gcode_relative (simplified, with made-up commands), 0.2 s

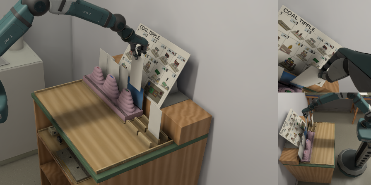R 767 45 349, 8 10 -99, 99 -9 7, 0, tips 15 38 125, 17 50 125, 7 44 63. Camera -8 -1338 1161, 42 73 -54, 89 -46 7

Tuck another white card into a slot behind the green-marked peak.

G91 G1 X7.6 Y-2.7 Z-24.0 A1.0 B1.1 C-1.6 S0.0
M100 (thumb) 0.9 0.2 0.2
M100 (middle) 0.0 0.9 0.0
